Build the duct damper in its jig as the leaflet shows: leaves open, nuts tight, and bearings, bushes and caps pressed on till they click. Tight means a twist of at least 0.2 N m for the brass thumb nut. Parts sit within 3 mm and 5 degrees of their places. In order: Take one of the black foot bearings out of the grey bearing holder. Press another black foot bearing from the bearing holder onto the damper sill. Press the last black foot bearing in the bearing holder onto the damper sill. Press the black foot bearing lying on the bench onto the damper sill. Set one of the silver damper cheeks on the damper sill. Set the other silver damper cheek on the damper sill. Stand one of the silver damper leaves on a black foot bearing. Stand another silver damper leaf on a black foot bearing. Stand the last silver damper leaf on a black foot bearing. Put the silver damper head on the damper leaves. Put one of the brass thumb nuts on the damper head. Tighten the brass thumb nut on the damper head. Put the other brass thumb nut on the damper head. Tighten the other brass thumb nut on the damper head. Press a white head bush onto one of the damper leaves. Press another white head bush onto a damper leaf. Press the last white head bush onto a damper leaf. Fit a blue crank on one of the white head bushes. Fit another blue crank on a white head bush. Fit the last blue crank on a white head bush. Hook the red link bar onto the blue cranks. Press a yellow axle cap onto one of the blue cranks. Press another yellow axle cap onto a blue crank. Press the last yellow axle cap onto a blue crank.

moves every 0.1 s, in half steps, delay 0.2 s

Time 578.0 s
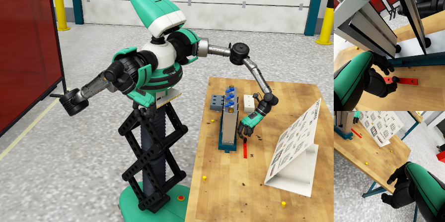C529 R476665530500600500600500494014t515526624i515567625m506544574r490540566l479539559e398669567 L595743618500600500593500536026t515473624i524433625m506433626r490460566l478461559e591661693

L500518500
L500510500
L500504500
hold
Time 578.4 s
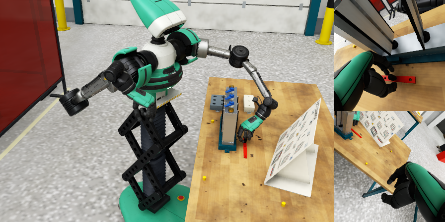C529 R476665530500600500600500494014t515526624i515567625m506544574r490540566l479539559e398669567 L596747618500600500593500536026t515473624i524433625m506433626r490460566l478461559e590664692

hold
Lt500495500i500506500m500506500
hold
Lt500495500i500506500m500506500
Lt500496500i500506500m500506500
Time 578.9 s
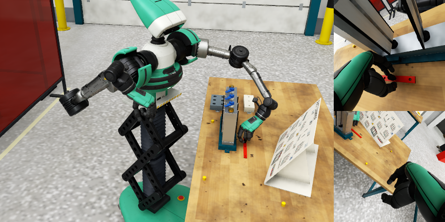C529 R476665530500600500600500494014t515526624i515567625m506544574r490540566l479539559e398669567 L596747618500600500593500536018t515470624i524437626m506437626r490460566l478461559e590664692

Lt500496500i500506500m500506500
Lt500496500i499506500m500506500
Lt500497499i499502499m500502499
Lt501493497i499503498m500503497r500500498l501500499
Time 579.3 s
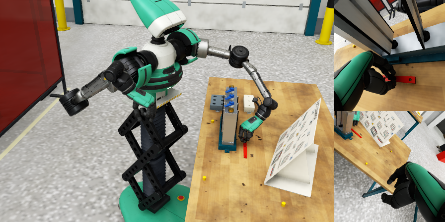C529 R476665530500600500600500494014t515526624i515567625m506544574r490540566l479539559e398669567 L596747618500600500593500536010t515467625i524443626m506443627r490460566l478461559e590664692

Lt501488496i499505498m500504497r500500497l501500497
Li499505498m500505497r500500497
Lt501489497i499506498r500500497l501500497
Lr500500497
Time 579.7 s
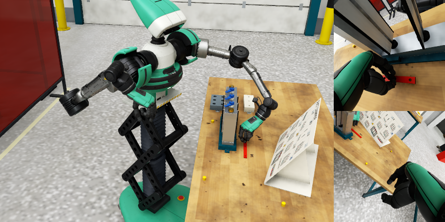C529 R476665530500600500600500494014t515526624i515567625m506544574r490540566l479539559e398669567 L596747618500600500593500536008t515466624i524443626m506443625r490460563l479461557e590664692

Lr500500497l500500498
L500498500r500500497l500500498
hold
Lr500499497l500499498
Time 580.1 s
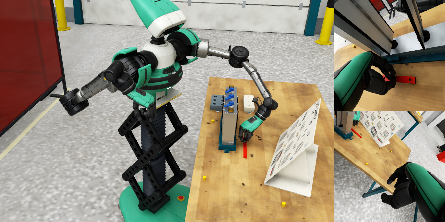C529 R476665530500600500600500494014t515526624i515567625m506544574r490540566l479539559e398669567 L596747618500600500593500536008t515466624i524443625m506443625r490460560l479460554e590664692

hold
hold
Li498506498r500499499l500499499
hold
hold
